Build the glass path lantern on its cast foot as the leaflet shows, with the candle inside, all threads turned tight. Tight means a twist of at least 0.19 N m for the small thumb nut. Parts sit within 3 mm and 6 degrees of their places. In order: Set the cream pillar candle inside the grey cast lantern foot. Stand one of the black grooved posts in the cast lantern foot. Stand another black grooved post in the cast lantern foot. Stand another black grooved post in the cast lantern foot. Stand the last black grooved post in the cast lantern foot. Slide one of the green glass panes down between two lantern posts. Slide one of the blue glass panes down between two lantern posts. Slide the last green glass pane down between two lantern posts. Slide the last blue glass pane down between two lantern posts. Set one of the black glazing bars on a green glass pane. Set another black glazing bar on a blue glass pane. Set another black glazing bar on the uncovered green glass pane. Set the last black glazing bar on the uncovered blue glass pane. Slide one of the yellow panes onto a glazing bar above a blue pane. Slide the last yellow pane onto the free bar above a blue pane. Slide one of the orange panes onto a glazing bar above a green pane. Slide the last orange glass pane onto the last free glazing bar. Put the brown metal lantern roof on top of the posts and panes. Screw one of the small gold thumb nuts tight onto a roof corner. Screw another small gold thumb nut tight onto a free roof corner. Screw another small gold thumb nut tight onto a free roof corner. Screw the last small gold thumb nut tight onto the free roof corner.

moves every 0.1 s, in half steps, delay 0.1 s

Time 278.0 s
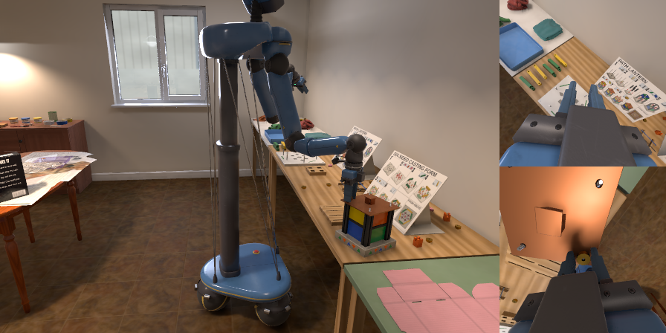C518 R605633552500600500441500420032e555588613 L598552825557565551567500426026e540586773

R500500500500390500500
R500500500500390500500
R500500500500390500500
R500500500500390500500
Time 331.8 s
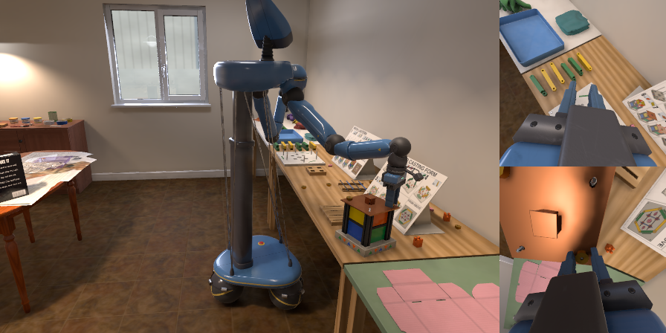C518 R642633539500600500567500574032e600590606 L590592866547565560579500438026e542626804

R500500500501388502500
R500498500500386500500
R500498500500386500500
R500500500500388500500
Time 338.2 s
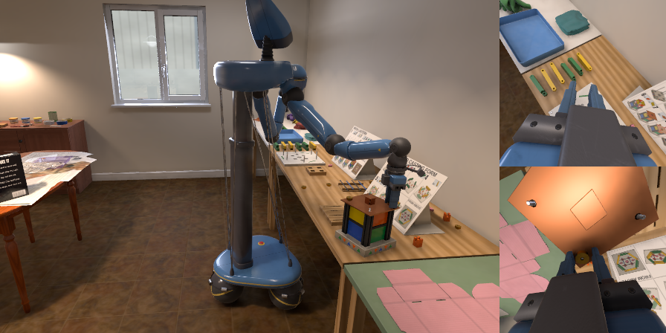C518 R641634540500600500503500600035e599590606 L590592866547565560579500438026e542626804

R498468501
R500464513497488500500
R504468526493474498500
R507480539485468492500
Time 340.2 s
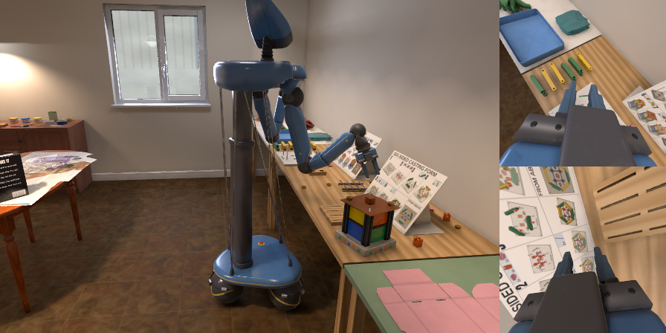C518 R655634627536591483407536496043e578632663 L590592866547565560579500438026e542626804

R538520615493444511500
R541520615493444511500
R542520614495444510500
R544520613493444511500
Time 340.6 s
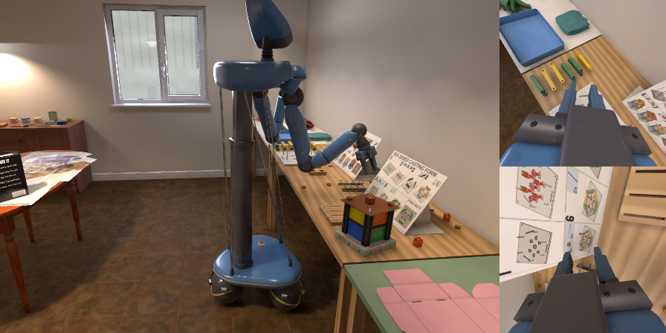C518 R663639653535594493415528455043e580632669 L590592866547565560579500438026e542626804

R548520612493446514500
R548520609493446514500
R548520609492444515500
R550524607492442518500
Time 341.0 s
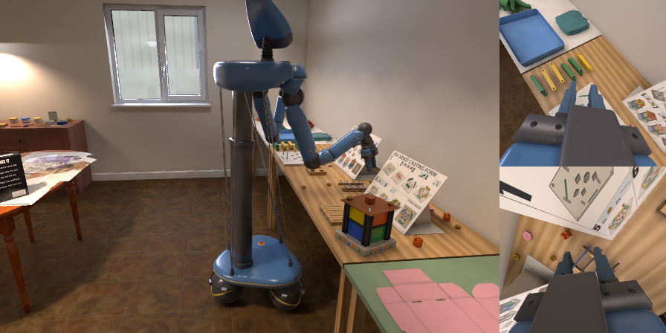C518 R673643678527596500439517423043e590629674 L590592866547565560579500438026e542626804

R547530604492440525500
R545536601491440529500
R542544593491438523500
R538554581495438515500
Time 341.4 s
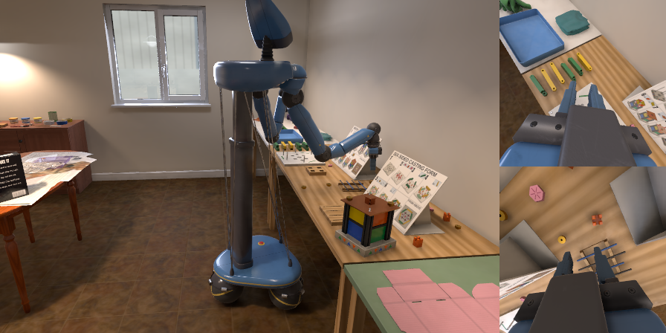C518 R684650701508600501478503402043e606620684 L590592866547565560579500438026e542626804

R527560556498448507500
R515564530500460503500
R506554510500478500500
R503538503502492499500
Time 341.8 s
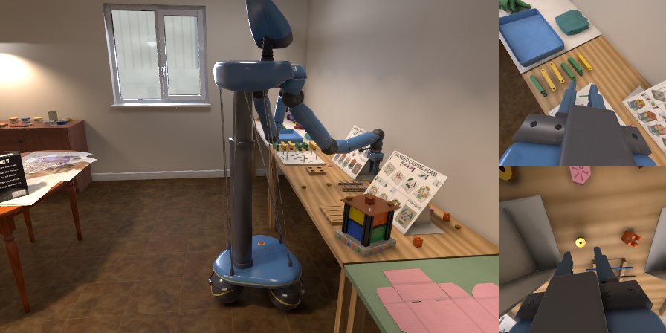C518 R690663714499600499518499402043e614613691 L590592866547565560579500438026e542626804

R500520500
hold
hold
hold
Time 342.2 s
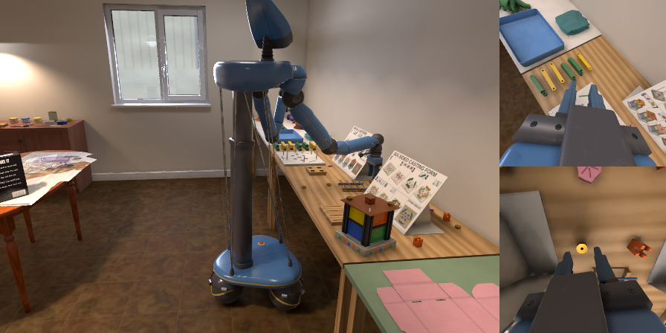C518 R690668714500600500522500402043e614614690 L590592866547565560579500438026e541626804

hold
R500510500
R500522503
R500534503
R500540500
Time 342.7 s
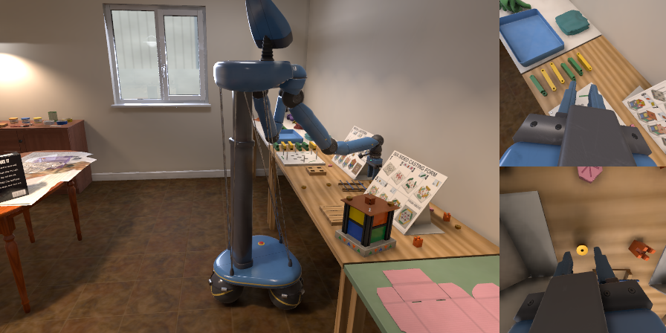C518 R690671715500600500521500402043e614614691 L590592866547565560579500438026e542626804

R499532498
R500520500
R500510500
hold
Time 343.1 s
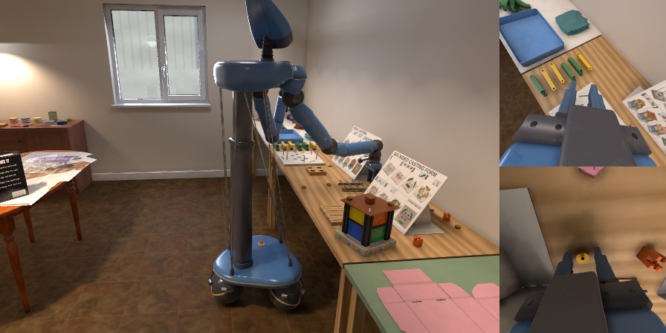C518 R690678715500600500521500402043e614613691 L590592866547565560579500438026e542626804

hold
R500500500500500500470
hold
R500500500
hold
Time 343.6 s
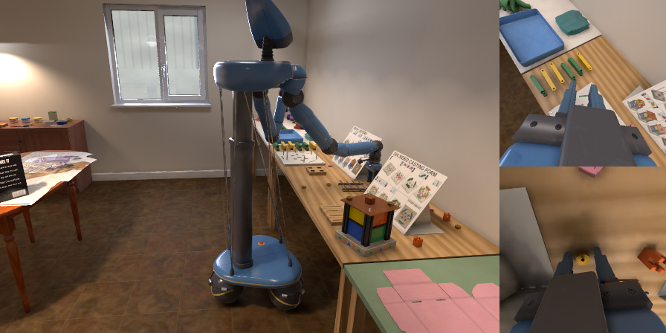C518 R690679715500600500521500402041e614613691 L590592866547565560579500438026e542626804

hold
hold
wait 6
R500482500
R499458498500498500500
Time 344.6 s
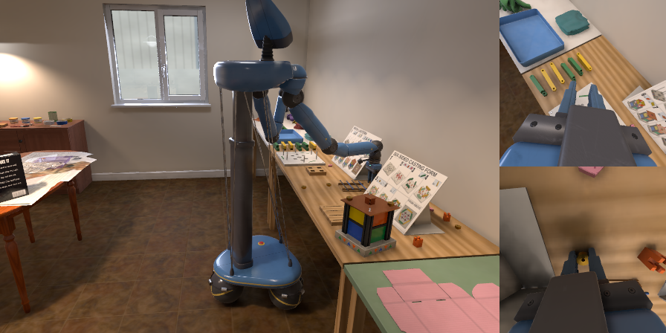C518 R690679715500600500521500402024e614613691 L590592866547565560579500438026e542626804

R495430491500490500500
R492408481500482500500
R483398462500476500500
R479400442500472497500
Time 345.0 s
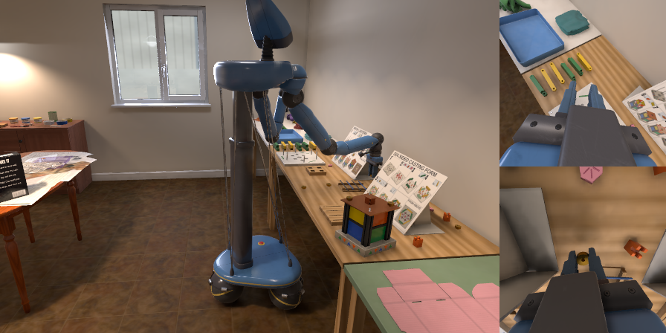C518 R689667713500600500527500404024e613615690 L590592866547565560579500438026e542626804

R476414426500474482500
R475432416503476466500
R471444404499476464500
R466452392492476470500
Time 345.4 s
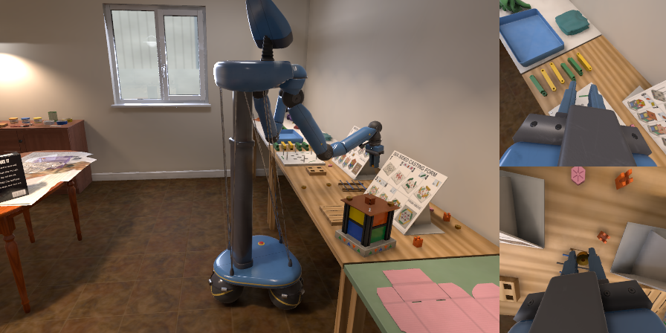C518 R684645698515599503547495412024e605622682 L590592866547565560579500438026e542626804

R462464388490478477500
R461472383487480482500
R462476382481480484500
R460476382478482487500
